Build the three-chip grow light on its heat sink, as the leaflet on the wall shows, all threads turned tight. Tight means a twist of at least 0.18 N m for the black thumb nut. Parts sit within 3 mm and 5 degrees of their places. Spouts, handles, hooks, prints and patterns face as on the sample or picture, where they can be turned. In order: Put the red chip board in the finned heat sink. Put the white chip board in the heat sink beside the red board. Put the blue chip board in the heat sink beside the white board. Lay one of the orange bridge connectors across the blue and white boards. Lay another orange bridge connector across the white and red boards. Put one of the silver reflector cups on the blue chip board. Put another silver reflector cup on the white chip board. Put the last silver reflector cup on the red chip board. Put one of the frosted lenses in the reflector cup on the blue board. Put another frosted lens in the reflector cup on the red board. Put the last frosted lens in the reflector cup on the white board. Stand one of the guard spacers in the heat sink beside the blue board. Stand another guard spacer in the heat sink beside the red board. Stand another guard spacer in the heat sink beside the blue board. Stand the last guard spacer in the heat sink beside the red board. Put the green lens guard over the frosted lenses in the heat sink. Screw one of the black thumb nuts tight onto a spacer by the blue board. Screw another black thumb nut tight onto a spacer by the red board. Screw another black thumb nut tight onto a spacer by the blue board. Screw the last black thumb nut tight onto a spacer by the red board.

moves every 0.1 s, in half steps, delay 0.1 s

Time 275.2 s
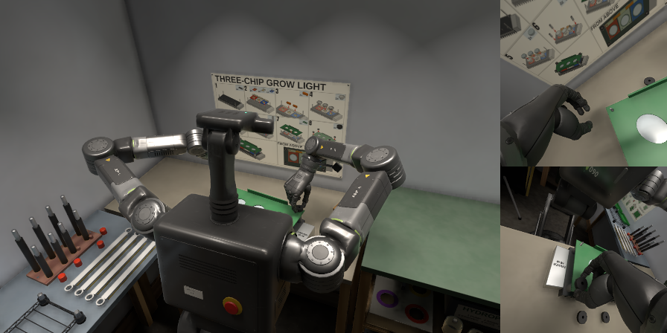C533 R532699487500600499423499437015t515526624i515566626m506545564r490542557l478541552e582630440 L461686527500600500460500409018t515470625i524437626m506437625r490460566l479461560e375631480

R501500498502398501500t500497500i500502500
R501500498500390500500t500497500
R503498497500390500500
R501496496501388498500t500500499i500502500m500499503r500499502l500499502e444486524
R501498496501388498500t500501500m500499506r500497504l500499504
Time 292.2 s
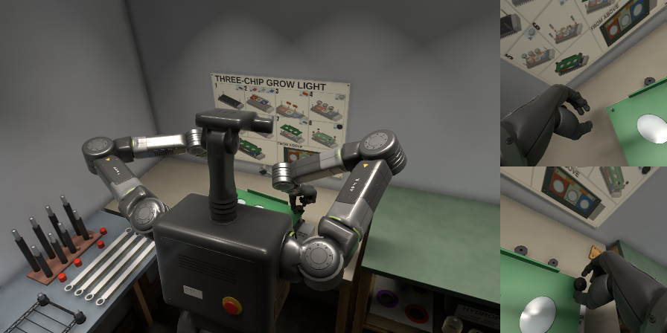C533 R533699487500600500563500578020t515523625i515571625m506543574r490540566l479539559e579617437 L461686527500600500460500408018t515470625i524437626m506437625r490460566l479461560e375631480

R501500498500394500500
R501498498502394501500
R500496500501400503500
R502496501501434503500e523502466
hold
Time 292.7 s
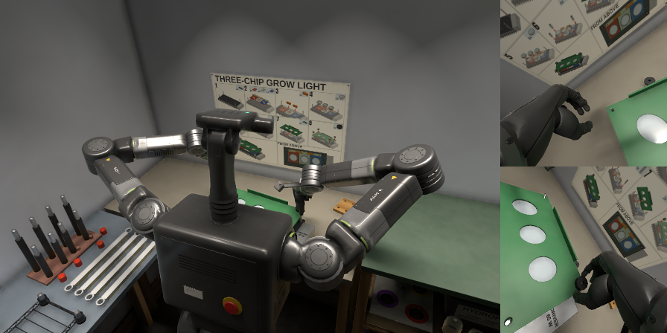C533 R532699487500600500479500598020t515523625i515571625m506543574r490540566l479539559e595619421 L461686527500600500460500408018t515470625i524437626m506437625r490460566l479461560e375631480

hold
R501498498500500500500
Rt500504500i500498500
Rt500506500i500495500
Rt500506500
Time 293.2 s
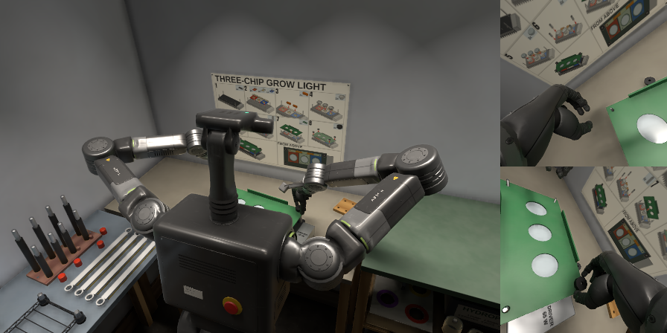C533 R532699487500600500473500596017t515525625i515570625m506543574r490540566l479539559e596619419 L461686527500600500460500408018t515470625i524437626m506437625r490460566l479461560e375631480

Rt500501500i500495500
Ri500495500
Rt501508498i501494499
Rt502526492i503479493m500500498r500501498l500501498
R501498498t505540482i507466483m500500497r500500497l501500497
R501498498502502501500t506545477i508461478m500500497r500500497l501500497
R500498500500516500500i508460478m500500497r500500497l501500497
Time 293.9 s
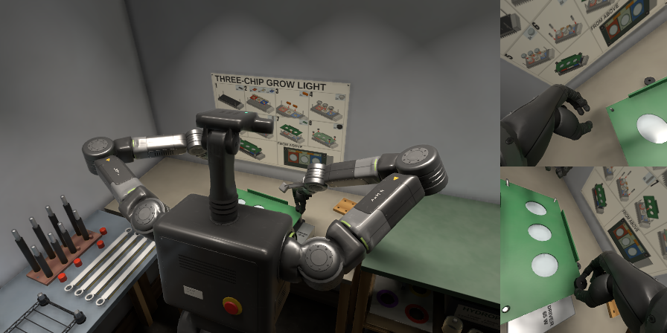C533 R532699487500600500473500596011t515528624i515564625m506543572r490540564l479539557e596619419 L461686527500600500460500408018t515470625i524437626m506437625r490460566l479461560e375631480

R501496498500534500500m500500497r500500497
R500498500500544500500m500500497r500500497l500500498
R500498500500546500500m500500497r500500497l500500498
R500496500500544500500e472492530
R500498500500544500500m500500497r500501497l500501498
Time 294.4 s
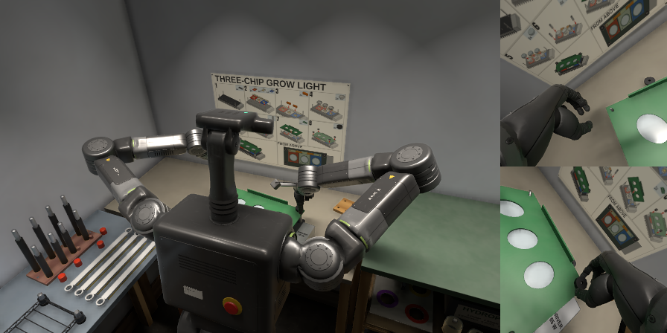C533 R532699487500600500503500600010t514529624i516564625m507543567r490540559l479539554e594620423 L461686527500600500460500408018t515470625i524437626m506437625r490460566l479461560e375631480

R500498500500542500500
R500498500501540498500m500500497
R501496498501538498500t509543478m500501498r499501499l500501499
R501496498500536500500
R503498499500532500500
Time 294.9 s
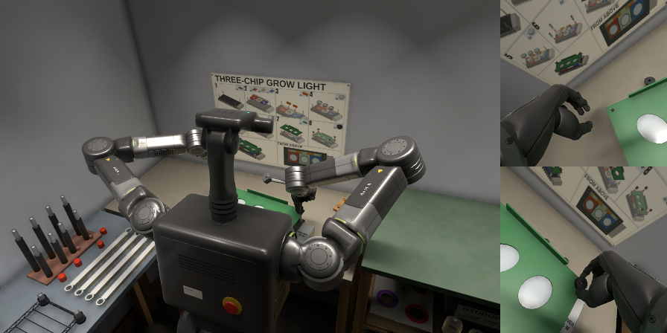C533 R532699487500600500536500593010t512529624i516565625m507544564r490541557l479541552e588618430 L461686527500600500460500408018t515470625i524437626m506437625r490460566l479461560e375631480

R500498500500528500500m500501499r500502499l500501499
R500496500500518500500
hold
hold
R503498499500516500500t510544477
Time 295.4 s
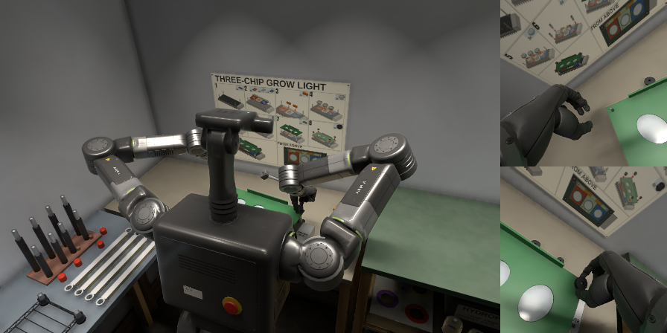C533 R532699487500600500551500586011t513529624i516564625m507545563r490543556l478542551e584618433 L461686527500600500460500408018t515470625i524437626m506437625r490460566l479461560e375631480

R503498499500534500500
R501498498500544500500
R500498500501544498500e462496529
R500496500500542500500
R503496499500542500500
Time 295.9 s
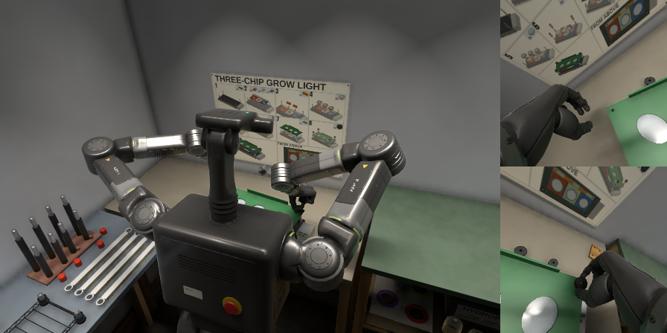C533 R532699487500600500574500568011t514529624i516565625m507545563r490543556l478542551e579618438 L461686527500600500460500408018t515470625i524437626m506437625r490460566l479461560e375631480

R503496499500540500500
R501498498500540500500
R501498498500536500500
R501496498500534500500t510543477
R501496498500530500500
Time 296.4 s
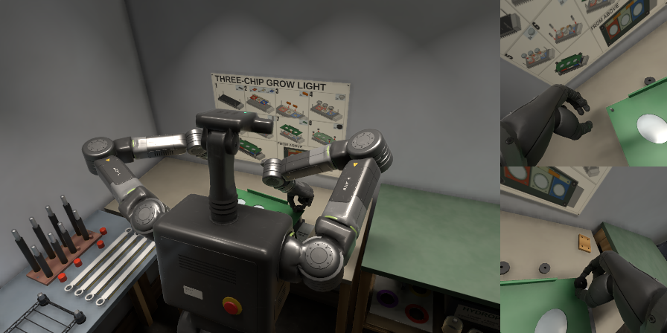C533 R532699487500600500592500540011t514529624i516565625m507545563r490543556l478542551e573619443 L460686527500600500460500408018t515470625i524437626m506437625r490460566l479461560e375631480

R501498498500526500500
hold
R502496501500506500500
Rt505542478i508460478
hold
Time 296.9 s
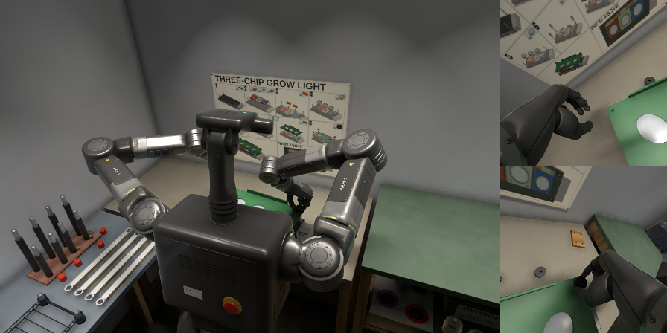C533 R532699487500600500596500526011t519530624i515565625m507545563r490543556l478542551e570620445 L461686527500600500460500408018t515470625i524437626m506437625r490460566l479461560e375631480

hold
R501496498500518500500
R501496498500538500500
R501496498500548500500
R503496497500548500500
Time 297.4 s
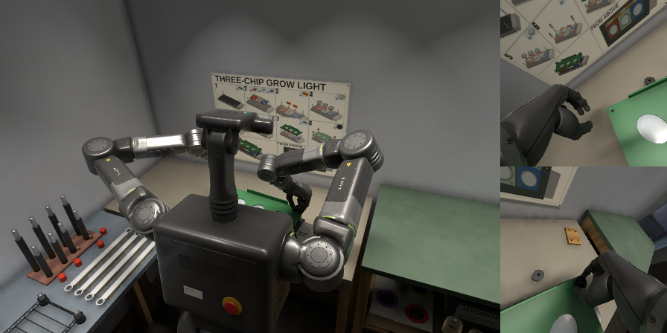C533 R532699487500600500599500510011t519530624i515565625m507545563r490543556l478542551e569621446 L461686527500600500460500408018t515470625i524437626m506437625r490460566l479461560e375631480

R503496497500546500500t503542479
R503496497500546500500e483508511
R503496497500544500500
R503496497500542500500
R503498497500538500500
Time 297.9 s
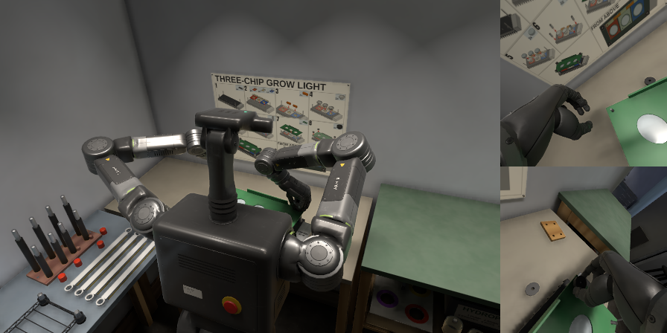C533 R532699487500600500596500472011t518529624i515565625m507545563r490543556l478542551e565623449 L460686527500600500460500408018t515470625i524437626m506437625r490460566l479461560e375631480

R503496497500536500500t502543478
R504496495500532500500
R504496495500526500500
R504496495500516500500
hold
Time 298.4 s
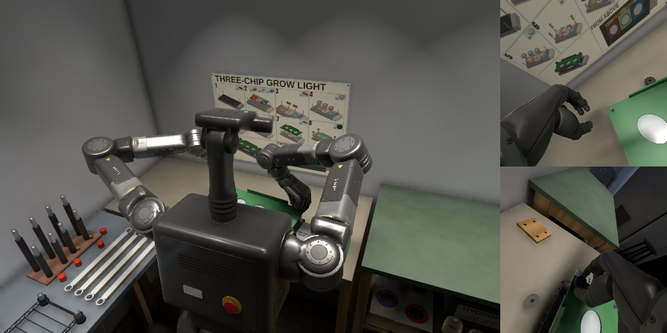C533 R532699487500600500585500447011t516529624i515565625m507545563r490543556l478542551e563626450 L461686527500600500460500408018t515470625i524437626m506437625r490460566l479461560e375631480

hold
hold
R502496494500520500500
R502496494500538500500
R501496496500548500500
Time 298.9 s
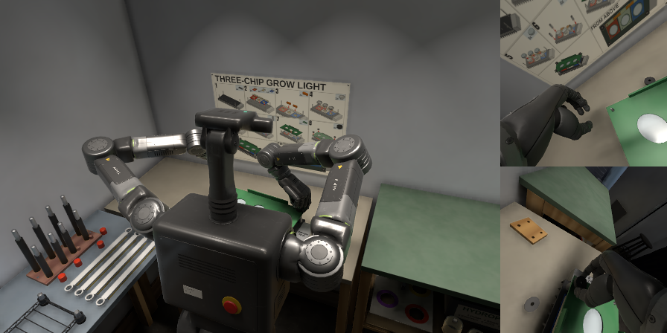C533 R532699487500600501579500439011t516529624i515565625m507545563r490543556l478542551e563626451 L461686527500600500460500409018t515470625i524437626m506437625r490460566l479461560e375631480

R501496496500546500500
R501496496499546502500i508459477
R502496494499546502500
R502496494499544502500e501506503
R500496494500542500500
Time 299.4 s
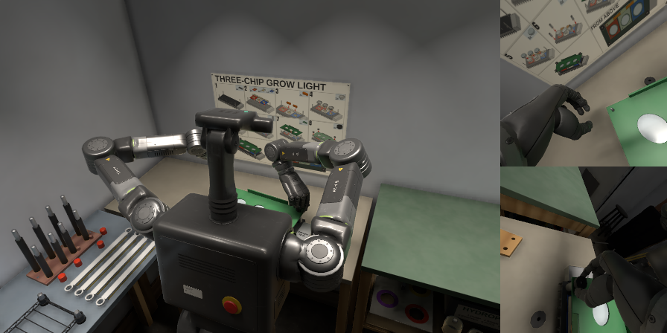C533 R532699487500600500550500413011t514530624i516565625m507545563r490543556l478542551e564630451 L461686527500600500460500408018t515470625i524437626m506437625r490460566l479461560e375631480

R499496496500538500500
R499496496500536500500
R499496496499532502500
R499496496499526502500
R499496496500516500500
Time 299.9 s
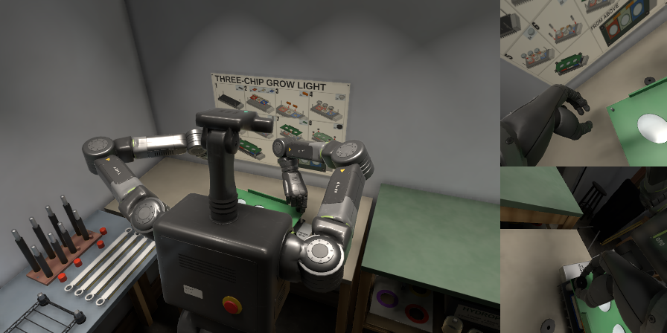C533 R532699487500600500521500402011t513530624i516565625m507545563r490543556l478542551e565631451 L461686527500600500460500409018t515470625i524437626m506437625r490460566l479461560e375631480

hold
hold
R499496496501518503500
R499496496501534503500t508542479i507459477
R499496496501544503500
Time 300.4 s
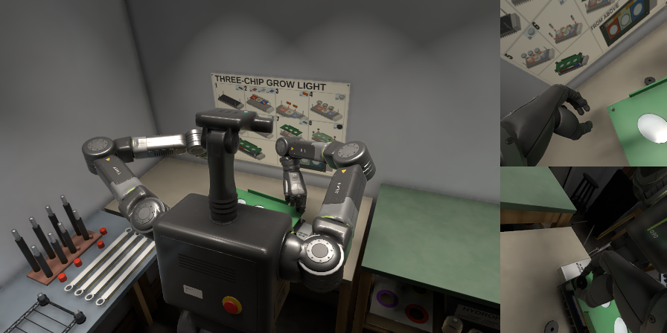C533 R532699487500600500508500400011t513530624i516565625m507545563r490543556l478542551e566632451 L460686527500600500460500408018t515470625i524437626m506437625r490460566l479461560e375631480

R499496497500544500500
R499496497500542500500
R499496496500540500500
R499496496502540501500
R499496497502538501500
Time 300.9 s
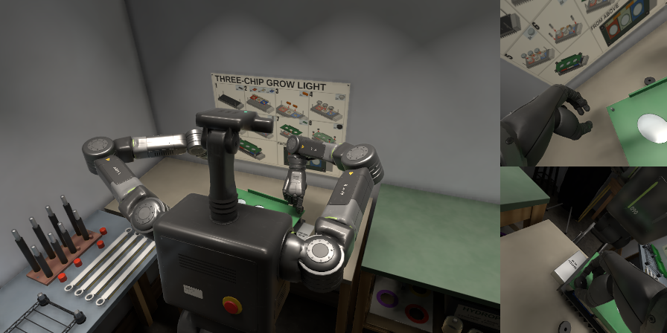C533 R532699487500600500472500404011t515529624i516565625m507545563r490543556l478542551e571633448 L461686527500600500460500409018t515470625i524437626m506437625r490460566l479461560e375631480

R499496497499536502500
R499496497499534502500e517496489
R499496497500530500500
R499496497502524501500
R499496497502514501500
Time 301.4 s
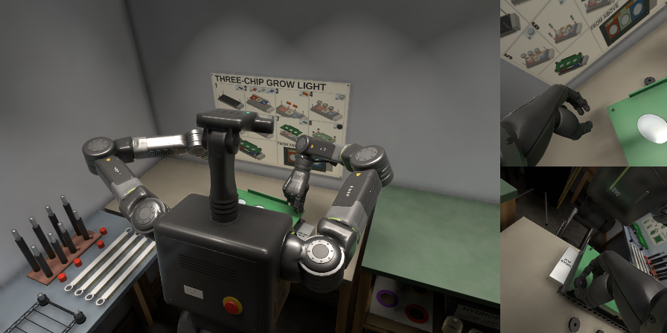C533 R532699487500600500446500416011t515529624i516565625m507545563r490543556l478542551e576632445 L461686527500600500460500408018t515470625i524437626m506437625r490460566l479461560e375631480

hold
hold
R499496497500498500500t505533486i505468485
R499496497500496500500t501512497i501488497
Rt500499500i500501500
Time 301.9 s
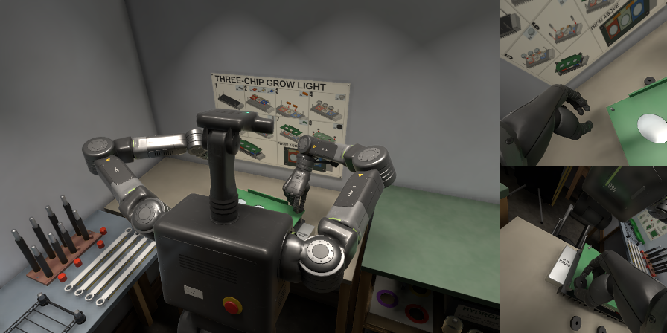C533 R532699487500600500442500418011t516529624i516565625m507545563r490543556l478542551e578632444 L461686527500600500460500408018t515470625i524437626m506437625r490460566l479461560e375631480

hold
Rt500499500i500502500
Rt500499500i500502500
R501498496t499495499i500506500m500499502r500499501l500499501
R504498495500496500500t499495499m500499505r500499502
R504500495500460500500t499497500i499502500m500500506r500498506l501498505
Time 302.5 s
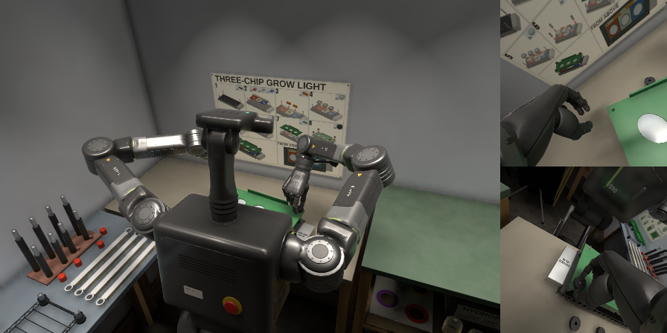C533 R532699487500600500443500418018t516525625i516569625m507545563r490543556l478542551e577632445 L460686527500600500460500408018t515470625i524437626m506437625r490460566l479461560e375631480

R504500495500420500500t499500500i499499500m500500506r500499504l501499504
R501498498500396500500t500501500m500500506r500497504l501499506
R501498498500390500500t500502500m500499505r500499505e444488526
R503498499500388500500l500499504
R503498497501390498500l500500502
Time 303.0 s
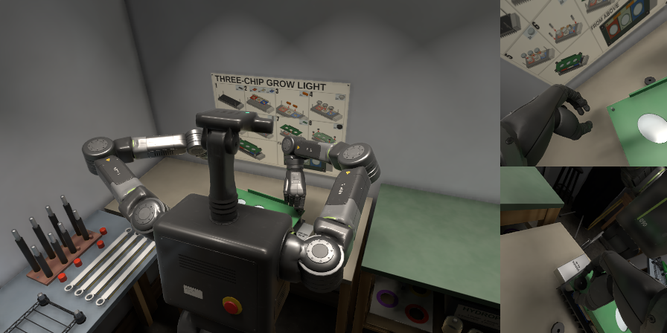C533 R532699487499600500503500400020t515522624i515571625m507544572r490539563l479540558e568632450 L460686527500600500460500408018t515470625i524437626m506437625r490460566l479461560e375631480

R503498497501390498500l500500501
R501498498500390500500r500500501
R501498498500390500500
R501496498500390500500e510466484
R503496499500390500500
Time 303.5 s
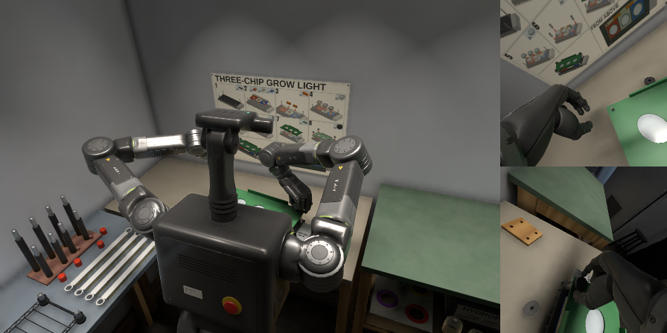C533 R533699487500600500583500445019t515523624i515571625m507543574r490540566l478539560e564627451 L461686527500600500460500408018t515470625i524437626m506437625r490460566l479461560e375631480

R503498499500392500500
R501500498500390500500
R501498498500390500500
R500496500502390501500e558480453
R500498500502392501500
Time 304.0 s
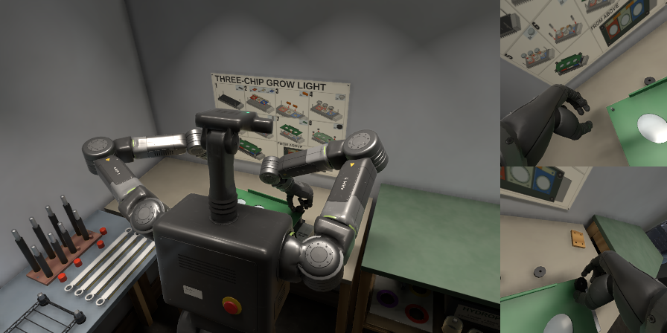C533 R533699487500600500593500537019t515523624i515571625m507543574r490540566l478539560e572620443 L461686527500600500460500408018t515470625i524437626m506437625r490460566l479461560e375631480

R501498498500390500500
R501498498500390500500e577502430
R501496498500388500500
R501498498502396501500
R501498498502432501500
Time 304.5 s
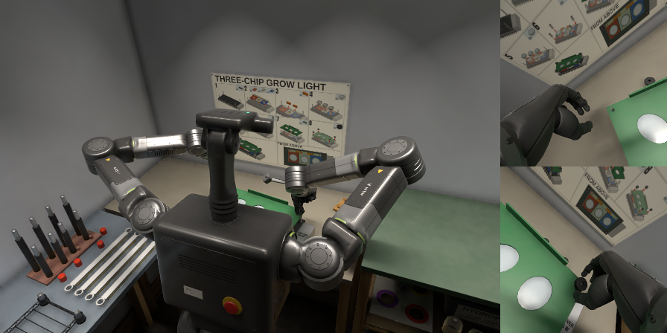C533 R532699487500600500525500597019t515523624i515571625m507543574r490540566l478539560e590618428 L461686527500600500460500409018t515470625i524437626m506437625r490460566l479461560e375631480

R503498499501472503500
hold
hold
hold
R501498498t500505500i500495500
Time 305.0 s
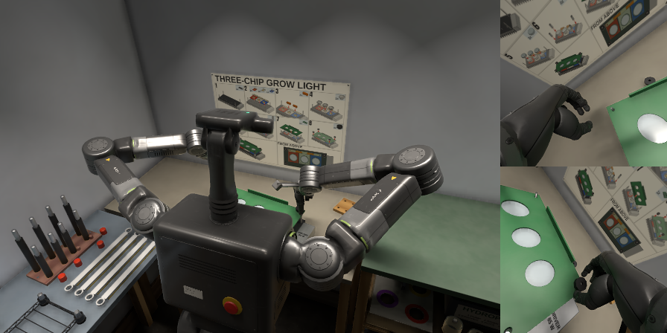C533 R532699487500600500494499600019t515523624i515571625m507543574r490540566l478539560e595620422 L460686527500600500460500408018t515470625i524437626m506437625r490460566l479461560e375631480

hold
Rt500505500i500494500
Rt500499500i500494500
Ri500494500
Rt501517495i502485495m500500499r500500499l500500499
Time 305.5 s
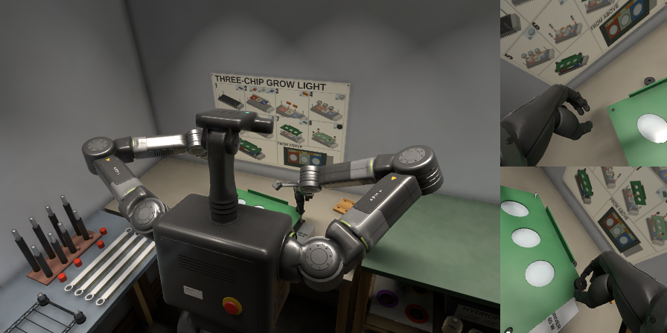C533 R532699487500600500495500600015t515525625i515565626m507543574r490540566l478539560e595620422 L461686527500600500460500408018t515470625i524437626m506437625r490460566l479461560e375631480

Rt504535487i506471487m500500497r500500497l501500497
Rt506546477i508461477
R501498498500510500500t505544478i508462478m500500497r500500497
R501498498500526500500t505544479i508461478m500500497r500500497l501500498
R501498498500540500500m500500497l500500498e475492527
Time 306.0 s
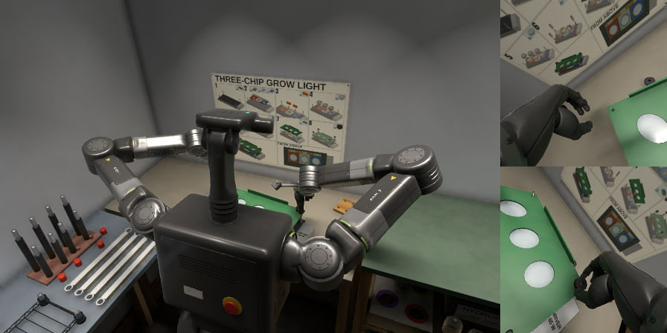C533 R532699487500600500499500600011t514527624i516563625m507544570r490540563l479539557e595620422 L461686527500600500460500409018t515470625i524437626m506437625r490460566l479461560e375631480

R501498498500546500500t507544478m500500497r500500497l500500498
R501498498500546500500m500500497r500500497l500500498
R501498498500544500500
R501498498500542500500t510544478m500500497r500501498l500501498
R501498498501540498500
